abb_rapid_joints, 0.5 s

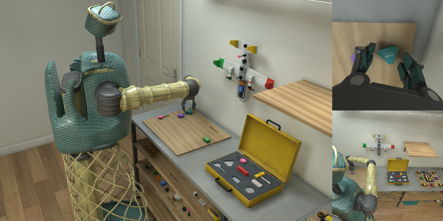R joints 85 -18 71 62 -86 -73 -12, 672 413 61, 0 0 -100, 100 3 0, 69. Torso joints 790. Base. Camera 80 -1703 1188, 17 87 -46, 98 -20 -2
MoveAbsJ [84.9,-17.7,71.4,61.6,-86.4,-72.9,-12.2], vmax, fine, tool0;
g_MoveTo 69.3;
Set_torso [789.8];
Set_base [0.0,0.0,0.0];

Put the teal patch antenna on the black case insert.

MoveAbsJ [83.3,-18.0,70.4,60.5,-87.2,-71.8,-12.6], vmax, fine, tool0;
Set_torso [790.8];
Set_base [0.1,0.0,0.0];
